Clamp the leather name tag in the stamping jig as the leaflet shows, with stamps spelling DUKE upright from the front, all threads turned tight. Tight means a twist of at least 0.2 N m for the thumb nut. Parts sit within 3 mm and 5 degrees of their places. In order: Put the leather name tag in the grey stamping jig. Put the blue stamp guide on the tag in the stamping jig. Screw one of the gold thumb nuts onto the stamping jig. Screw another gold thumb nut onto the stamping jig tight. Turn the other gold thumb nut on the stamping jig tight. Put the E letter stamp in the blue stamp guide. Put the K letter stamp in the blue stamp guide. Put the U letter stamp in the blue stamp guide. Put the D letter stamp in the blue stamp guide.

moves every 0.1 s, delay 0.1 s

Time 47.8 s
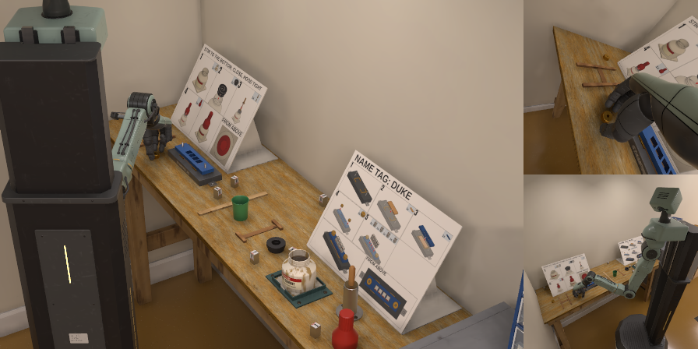C530 R416828850499600500524500597038t519528649i531585650m508585650r486548580e397800741

R500501500
R500500500
Rt500502500i500499500m500499500
Rt500505500i500495500m500496500
Rt500505500
Rt500504500i500495500m500496500
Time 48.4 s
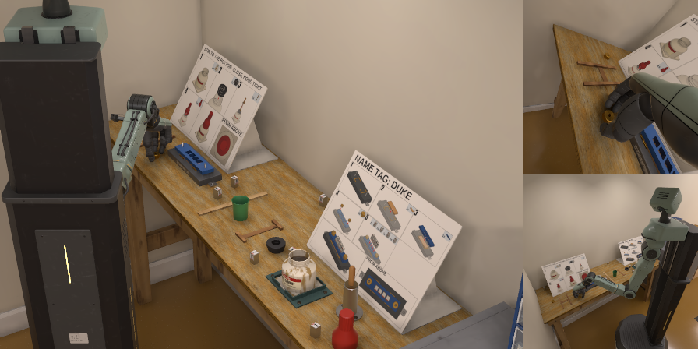C530 R416830850500600500524500597035t520530649i531583650m508584650r486548580e397800740

Rt500504500i500495500m500496500
Ri500495500m500496500
Rt500504500i500495500m500496500
Rt500504500i500495500m500496500
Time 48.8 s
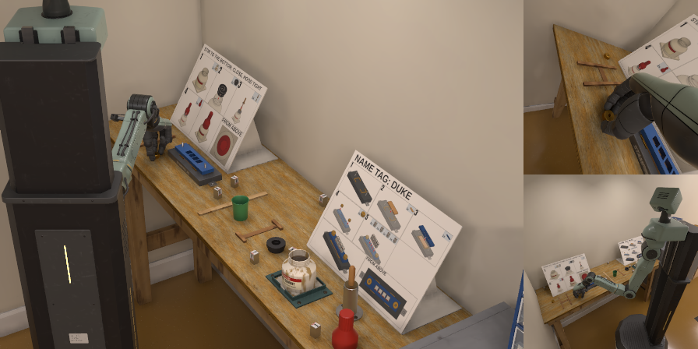C530 R416830850500600500524500597024t520535649i531577650m508578650r486548580e397800740

Rt500504500i500495500m500496500
Rt500499500i500500499m500495500
Rt500508498i499496499m500497499r500500499
Rt502523493i498489497m500492496r500500497
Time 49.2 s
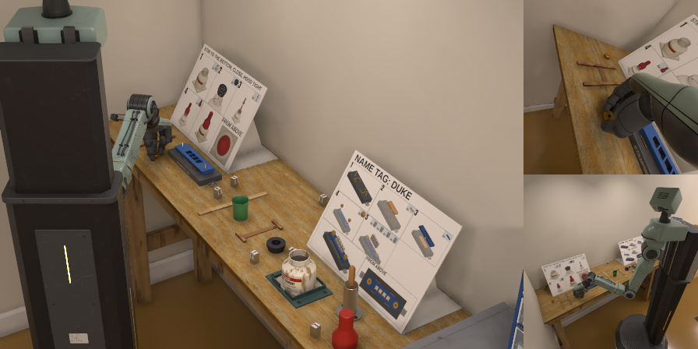C530 R416829850500600500524500597019t520536649i531573650m508574650r486548580e397800740

Rt504535486i497484494m499487493r500500496
Rt503527490i498487495m500489495
Rt503527490i498485495m500488495r500500497
Rr500500497
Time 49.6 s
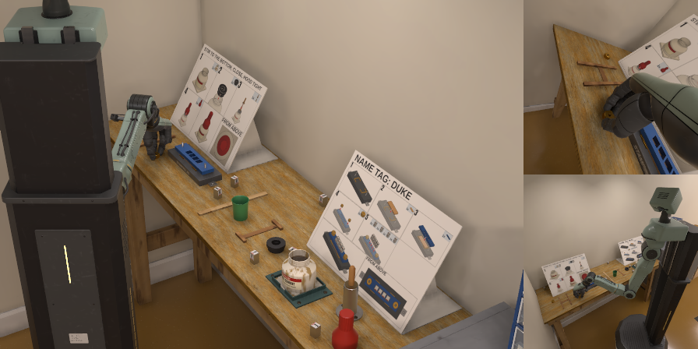C530 R416830850500600500524500597015t520539648i531573650m508574649r486548576e397800740

Rm499487495r500500497
Rr500501497
Rr500501497
R500500500
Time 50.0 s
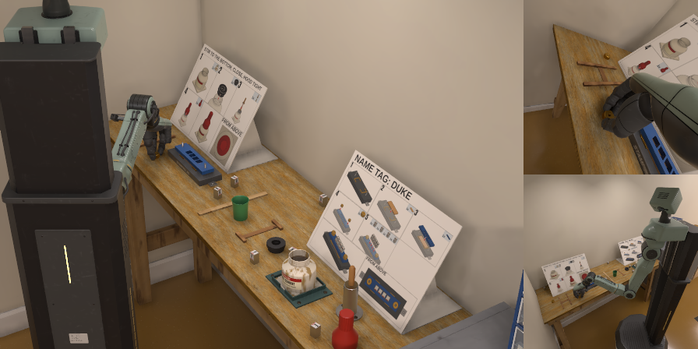C530 R416829850500600500524500597015t520539648i532572650m508574650r486549572e397800740

R500495500r500501497
R499487499
R496477493
R494468486r500501498
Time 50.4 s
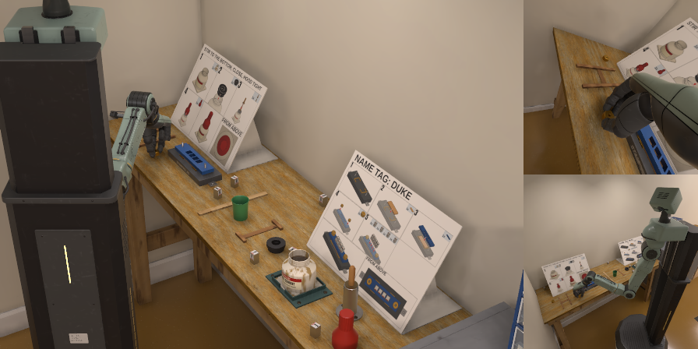C530 R416826849500600500524500597015t520539648i532573650m508574650r486550569e397800741

R494463478t503528490i497484494m500486494
R499462473t503531488i496482493m500485493r500501499
R513472469t504535485i496480492m499483492
R527484466t504537484m499482491
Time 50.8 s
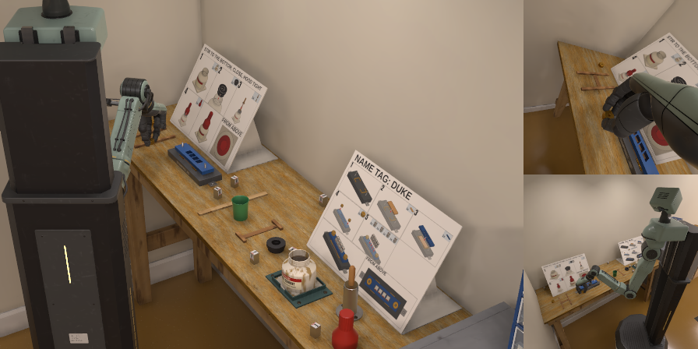C530 R415810839500600501524499597015t520539648i531572650m508574650r486551567e396801739

R536494467
R540499468
R542501471
R543501474
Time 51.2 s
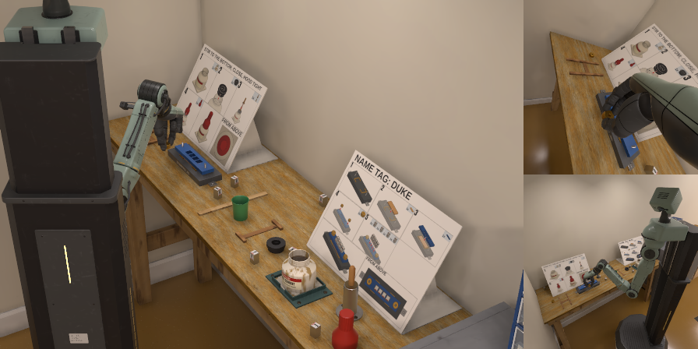C530 R431807825499600501524500597015t520539648i532572650m509574649r486551567e399802733

R546503480
R547505487
R545507494
R538508497
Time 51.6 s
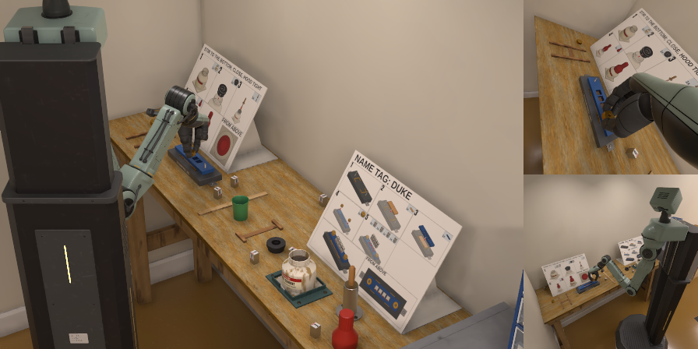C530 R452809818499600500524500597015t520539648i532572650m509574649r486551567e404801732

R523510499t505537484
R508511499
R500507500
R499502500
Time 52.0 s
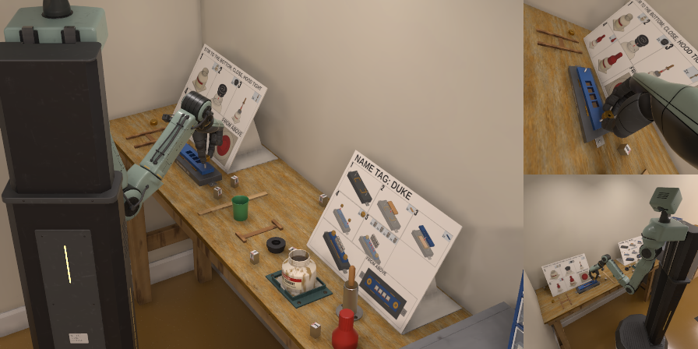C530 R460814817499600500524500597015t520539648i532572650m509574649r486551567e408801733

hold
hold
hold
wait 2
R499504499t506537484i495480492
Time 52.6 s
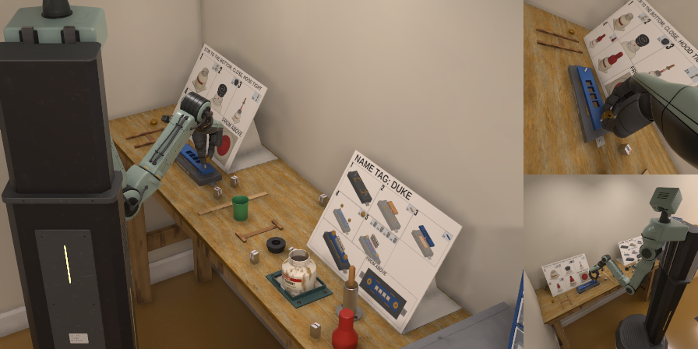C530 R460814817500600500524500597015t520539648i532572650m509574649r486551567e408801733

R499507498500500499500
R499508499
R499508500
R500509500
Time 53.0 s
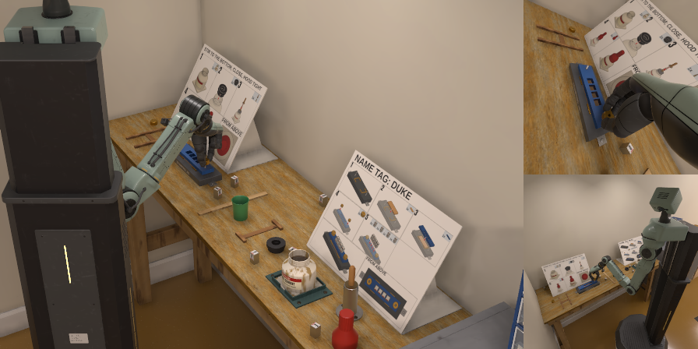C530 R460817817500600500524500597015t521539648i531572650m509574649r486551567e406801731

R500508500
hold
hold
hold
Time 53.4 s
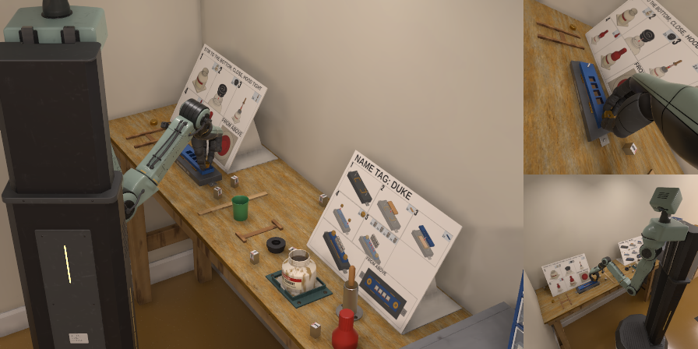C530 R460819817501600500524500597015t521539648i531572650m509574649r486551567e406801730

R500502499t502520494i498489497m499491497
Rt500501500i500500501m500499500
Rt500499500i500501500m500501500
hold
Rt500499500i500500499m500501500
Ri500500499m500501500
Rt500495500i499504500m500505500r500500501
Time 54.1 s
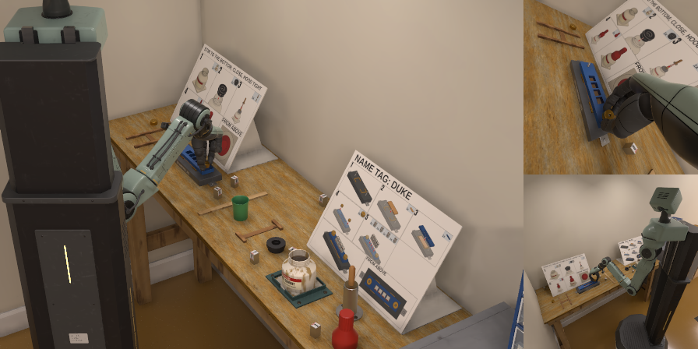C530 R460819817500600500524500597020t521537649i532575651m509576650r486551567e405802730

R500500500t500493499i499508499m500508499r500498506
Rt499495500i499508500m500507500r500497508
Ri500504500m499502500r500497508
R497499506503500500500i500499500m499498500r500499506
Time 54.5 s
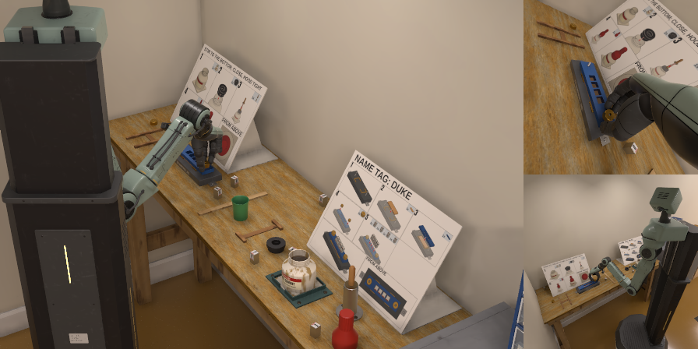C530 R460819817500600500524500597032t520531648i531582650m509583649r486549572e405802730

R492498515507500498500i500498500r500500504
R492498520507500498500t500501500m500499500
R498499520504500499500
R508500518t500506499r500500501
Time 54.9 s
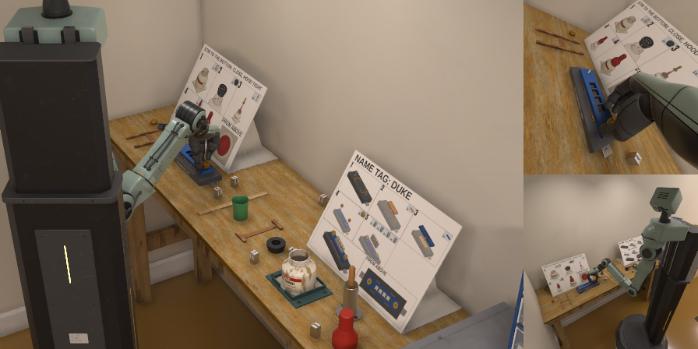C530 R457819823502600507524492597036t521526650i531581650m508581649r486548579e404802730

R517500512t498507499
R520500502t496506499
R520500491t492504499
R513501483t491498500
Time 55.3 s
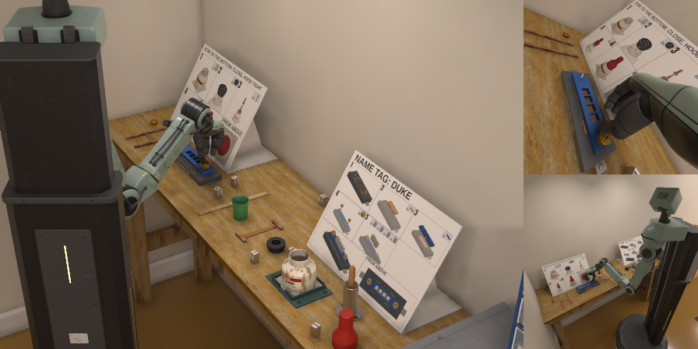C530 R462819828502600508524492597026t526536648i531581650m508581649r486548580e408801734

R503502479t492493501
R492502481t496490502
R484502487t499488502
R481501497t503490502
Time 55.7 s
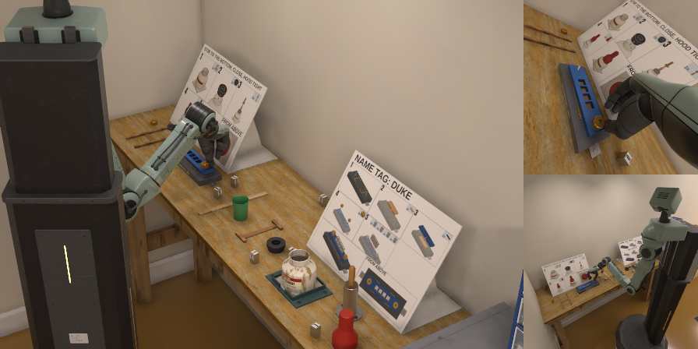C530 R465818821502600509524491597025t513537647i531581650m508581649r486548580e406801730

R481501508t507494501
R488501515t508499501
R498500519t507504500
R508500517t504507499
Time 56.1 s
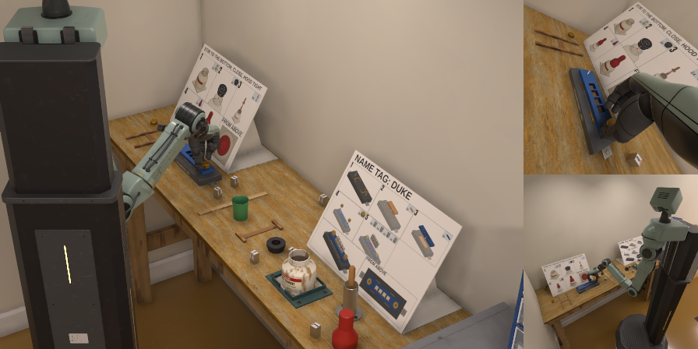C530 R457819822502600508524492597040t518522650i531581650m508581649r486548580e403802729

R516500511t501509499
R520500502t497511498
R520500492t493508499
R514500484t490503499
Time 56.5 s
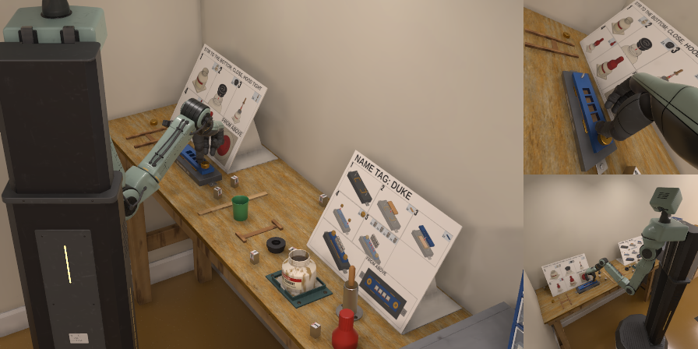C530 R462819828502600508524492597031t530531648i531581650m508581649r486548580e407801734

R504502478t489496501
R493502480t491490502
R484502486t495485504
R480503496t500484504
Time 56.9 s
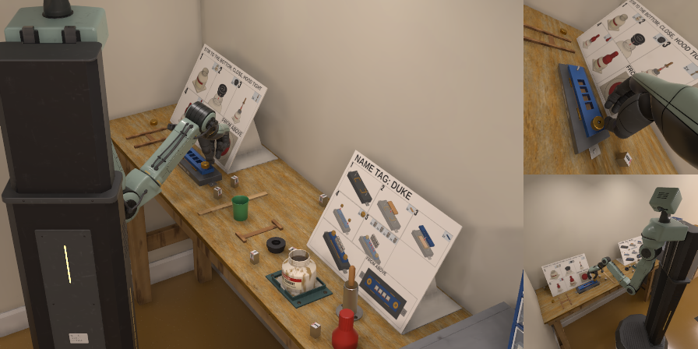C530 R465818821502600509525491597019t515543645i531581650m508581649r486548580e406801730

R480503507t507486503
R487502515t510495501
R497501519t510502500
R508500517t507507500
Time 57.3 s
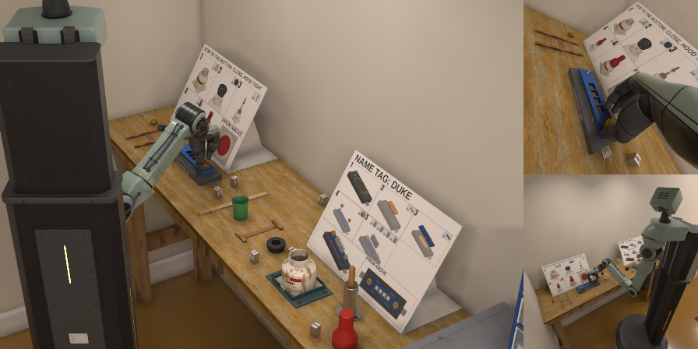C530 R457819823502600508524492597042t517520650i531581650m508581649r486548580e404802730

R516500511t503510499
R520500502t499512499
R520500492t494510498
R515500485t487508499
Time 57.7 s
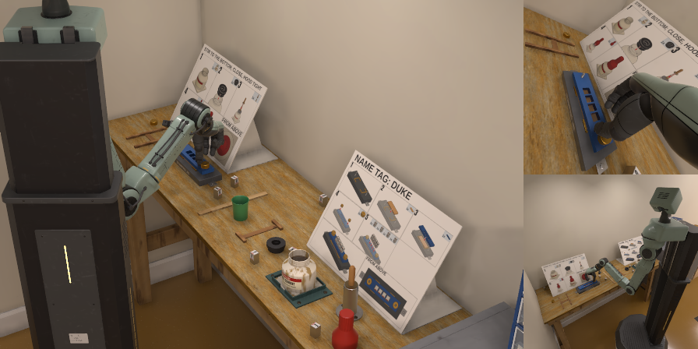C530 R461819827501600508524492597036t533526649i531581650m508581649r486548580e407801734

R507500479t484500500
R496502479t486492502
R486501484t490483504
R479502495t496480504
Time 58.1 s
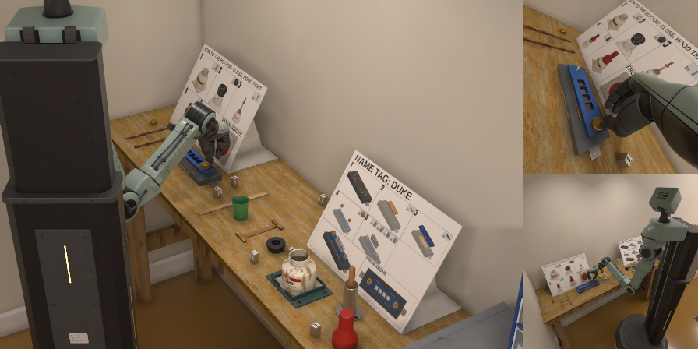C530 R465818821502600509525491596015t517547645i531581650m508581649r486548580e406801730

R479503506t503482504
R486505514t508488503
R495504520t512497502
R506501518t511505500
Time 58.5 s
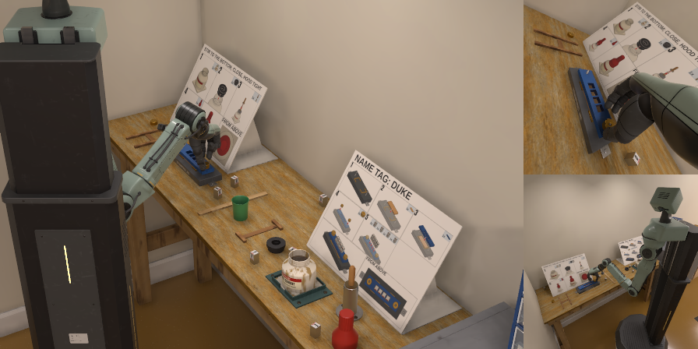C530 R458819823502600508524492597045t513517650i531581650m508581649r486548580e404802730

R516500512t507512499
R520500503t502516498
R521500493t495517498
R516501485t493514498
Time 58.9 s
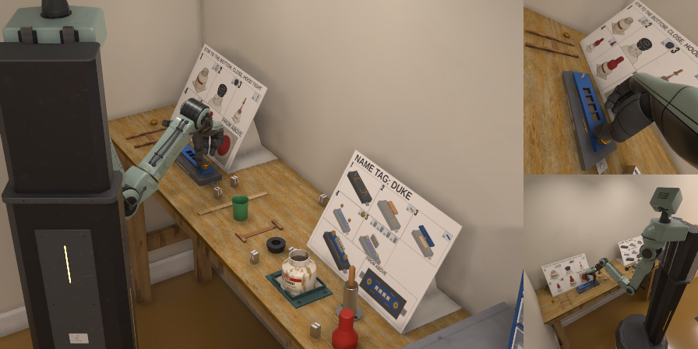C530 R461819827502600508524492597040t532522649i531581650m508581649r486548580e407801734

R509500480t486511499
R506500482t481506500
R507499488t478498501
Rt474492502
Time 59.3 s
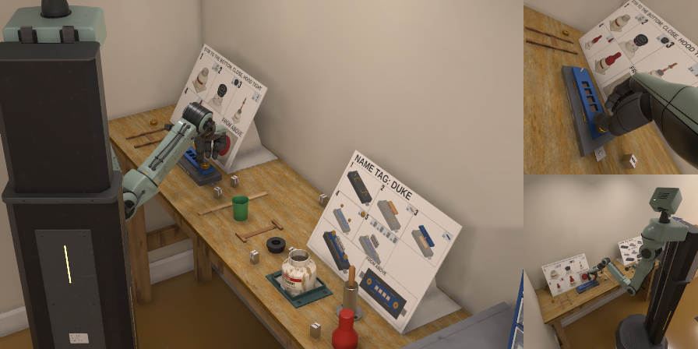C530 R463819822501600509525491596020t542542645i531581650m508581649r486548580e406802730

Rt471488503
Rt468485503
R510495494t465483503
R511490494t464480502
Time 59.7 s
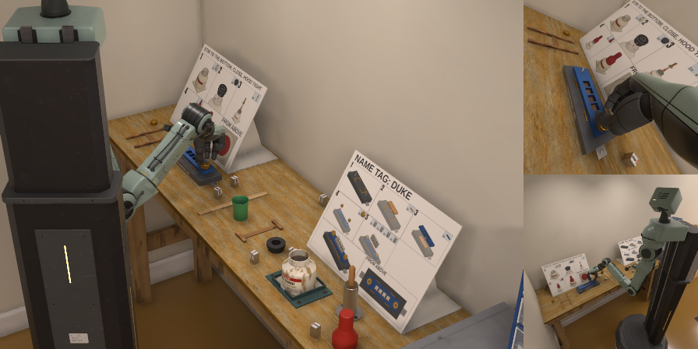C530 R462819822501600509525491596018t540544645i531581650m508581649r486548580e405802730

R507488490t463478502
R498491484t462481500
R491500488498499500500t476495497
R492508496495499501500t508506501
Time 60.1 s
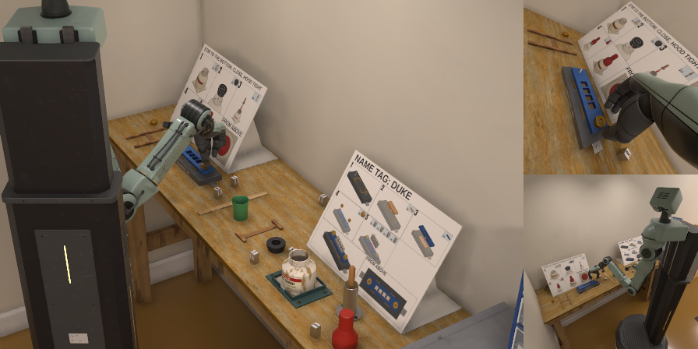C530 R462815818502600509525491596040t506523648i531581650m508581649r486548580e405802729

R495511501494499502500t516509502
R499510502495499501500t517508502
R501507500496499501500
hold
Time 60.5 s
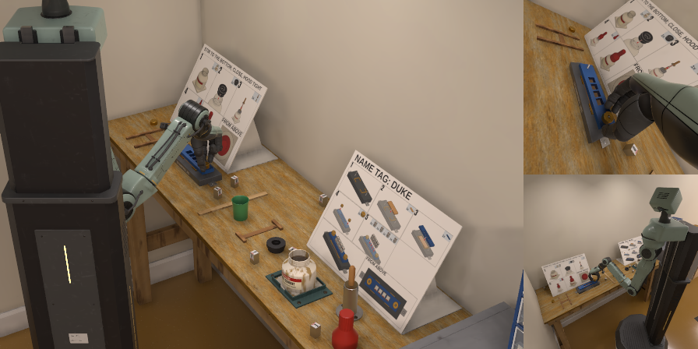C530 R460819817501600501524498597033t516529649i531581650m508581649r486548580e405802730

hold
R495498509505501498500
R491496518509501497500
R495497520506500498500t500501499
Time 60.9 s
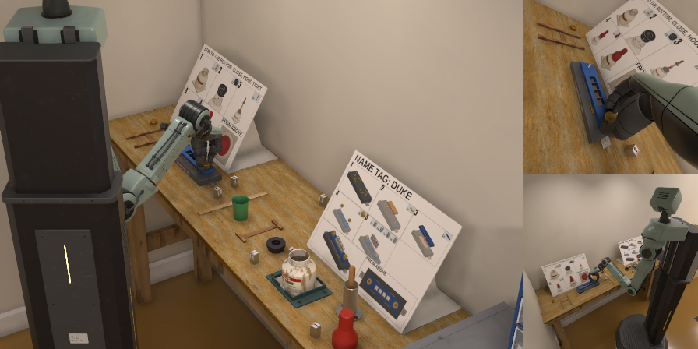C530 R459819819501600503525497597032t519530649i531581650m508581649r486548580e404802730

R503499519t500504499
R513500515t499506499
R519500507t497506499
R520499496t494505499
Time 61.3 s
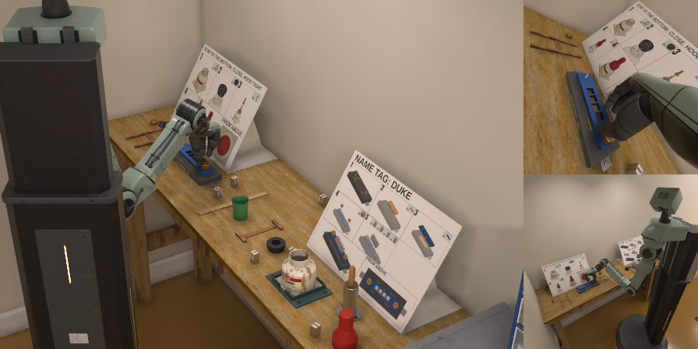C530 R460819828502600508524492597031t525531649i531581650m508581649r486548580e407801733

R518499487t492500499
R508501481t492496500
R498502480t494492501
R488501484t498490502
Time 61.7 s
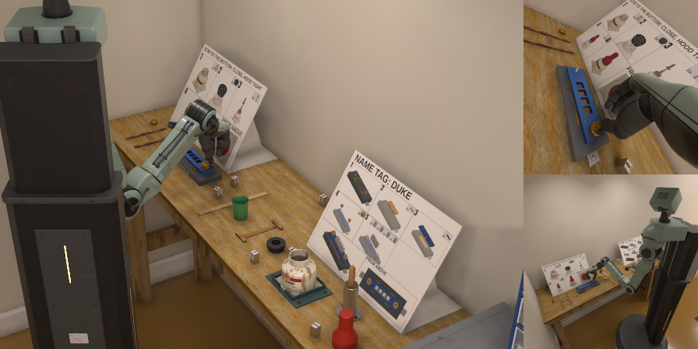C530 R465818823503600509525491597022t516540646i531581650m508581649r486548580e407801731

R481501492t501489502
R481502503t505492502
R484502511t508496501
R492501517t509501501
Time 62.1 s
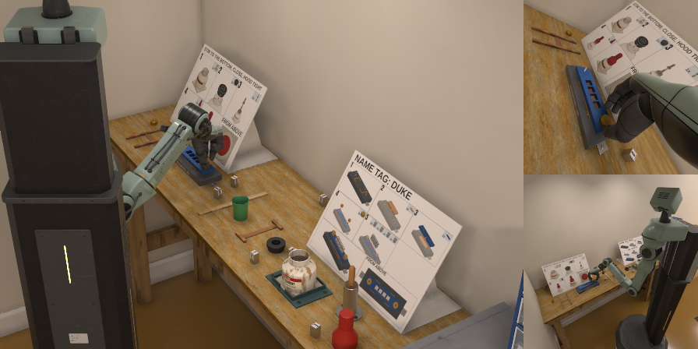C530 R460818820503600508524491597036t512526648i531581650m508581649r486548580e403802728

R502500519t507506500
R512500514t503509500
R519500507t500509499
R520500497t495509499
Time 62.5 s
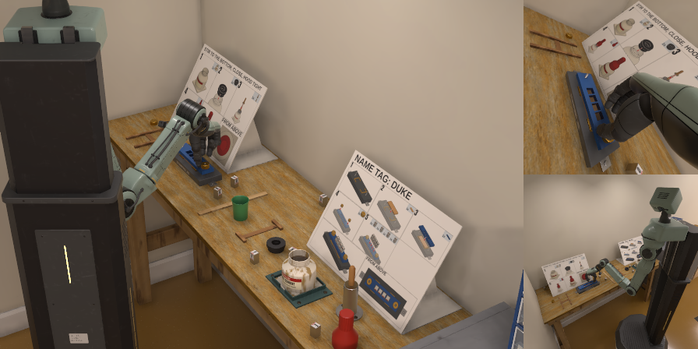C530 R459819827502600508524492597037t526525650i531581650m508581649r486548580e406801732

R518500488
R509501481t489498500
R498501479t491493501
R488501483t493487502
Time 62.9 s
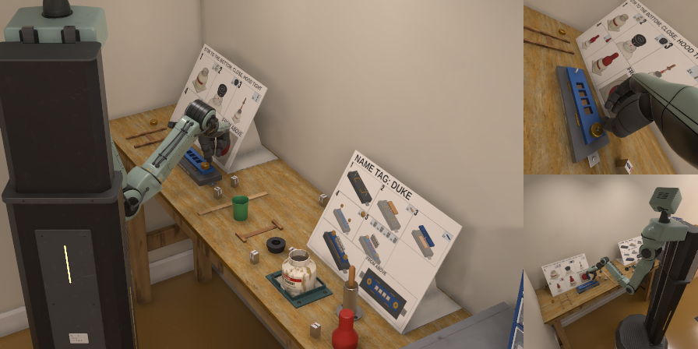C530 R465818824503600509525491596019t522543646i531581650m508581649r486548580e408801732

R482502489t499485503
R486503495t503485503
Rt508489502
Rt507495501
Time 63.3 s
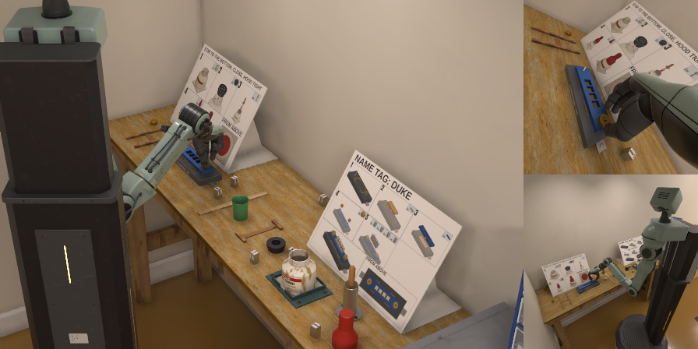C530 R460818819503600508524491597035t515528649i531581650m508581649r486548580e403802728

Rt504502500
Rt501505500
Rt500506499
R500500499499500501500t500505499
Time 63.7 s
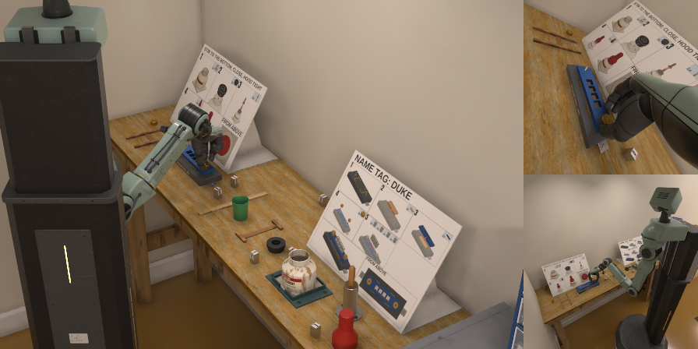C530 R460819819503600508524492597035t519527649i531581650m508581649r486548580e403802728

R499502497495500502500t500505499
R499504496492500502500
R499503497
R499500499498500500500t500500501
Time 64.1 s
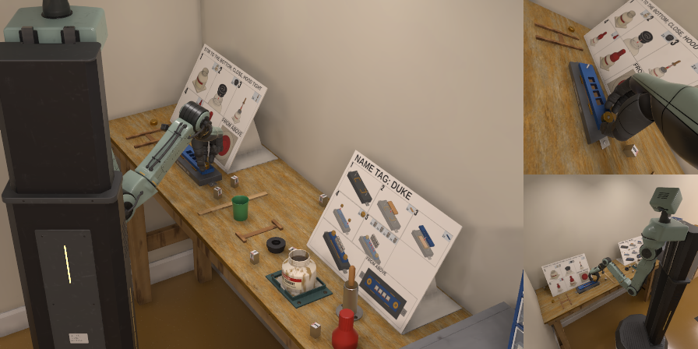C530 R460820818500600502525498597031t519532648i531581650m508581649r486548580e405802730

Rt500499500
hold
R500498500t500497500i500502500m500502501
R500493500t500496500i500504500m500503501
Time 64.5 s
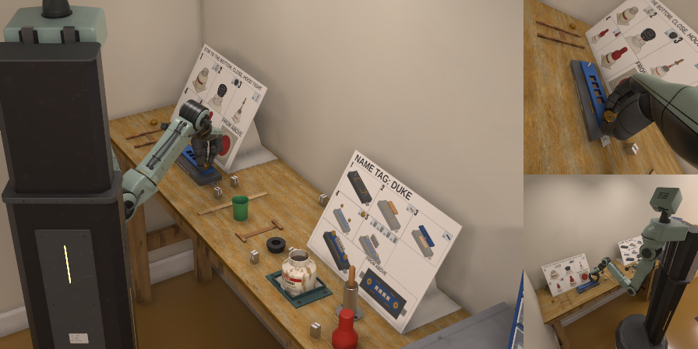C530 R460820817500600500525500597031t519531649i531581650m508581649r486548580e405802730

R498486504m500503500
R492479515500501500500i500502500
R485478527500503500500
R479487539500503500500
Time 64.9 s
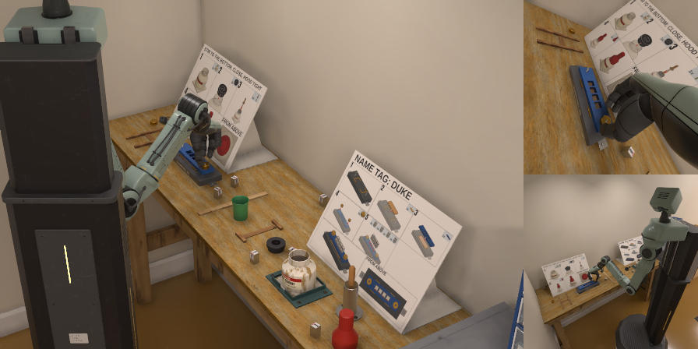C530 R458814820500600500525500597038t519528649i531585650m508584650r486548580e407801734

R475497546500503501500
R474500548500504500500
R474500548500504500500
R474500547501504500500
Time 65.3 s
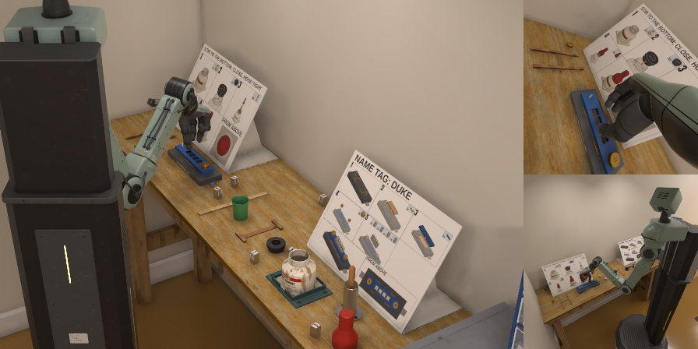C530 R448811839500600499531501595038t519528649i531585650m508585650r486548580e408798745

R474500547501504500500
R474500548501504500500
R474501548501504500500
R474503548501503500500
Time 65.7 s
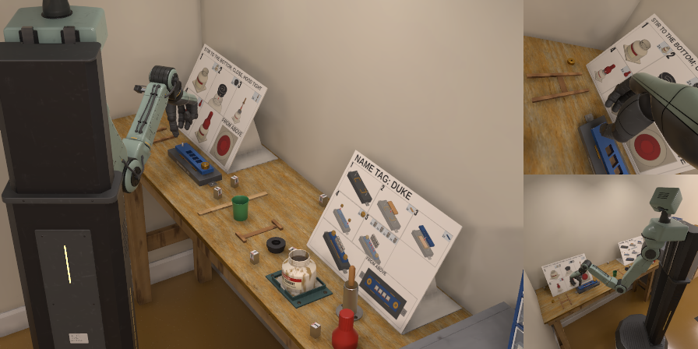C530 R434811863500600499537501593038t519528649i531585650m508585650r486548580e405791762

R474506548501503500500
R474508547501504499500
R475510546502504499500
R476512544502504500500
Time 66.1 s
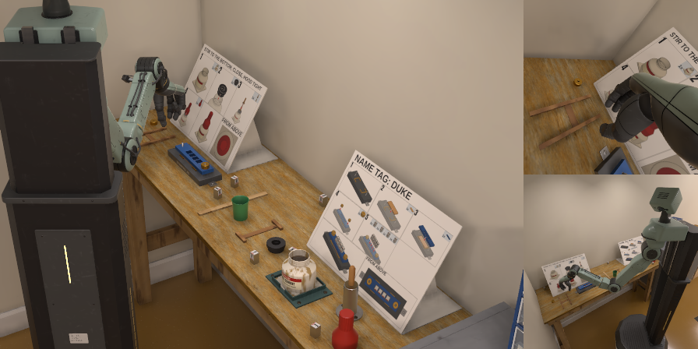C530 R424813881500600498542501591038t519528649i531585650m508585650r486548580e401785773

R477514541501503500500
R480514538501503500500
R482514534501503500500
R486511526502502500500
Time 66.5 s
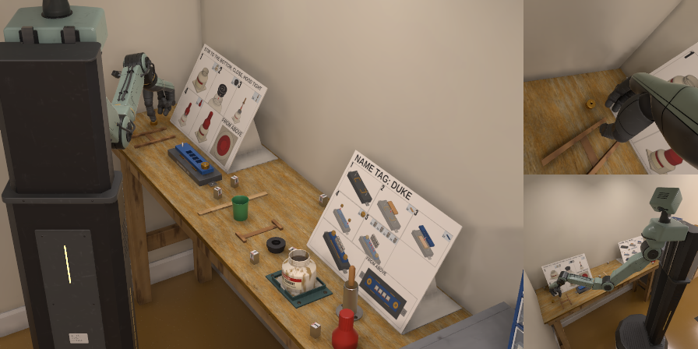C530 R412819901500600498547502588038t519527649i531585650m508585650r486548580e396771790

R491508517
R496505509501501500500
R500501503
hold
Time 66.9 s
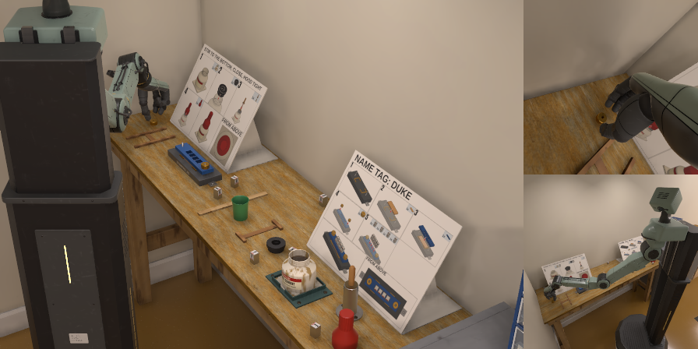C530 R408822908500600499549501587038t519527649i531585650m508585650r486548580e394766794

hold
hold
R500504501
R499508502
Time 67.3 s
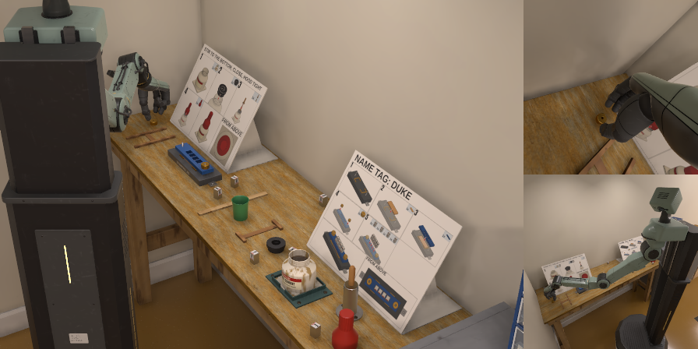C530 R408822908500600500549500587038t519527649i531585650m508585650r486548580e394766794

R499512501
R499515501501500500500
R499513501
R500508500
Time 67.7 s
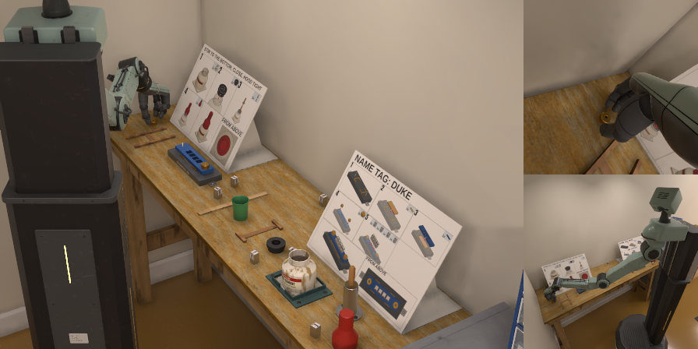C530 R408828909500600500549500587038t519527649i531585650m508585650r486548580e394766794

R500504500
hold
hold
Rt500502500i500498500m500499500
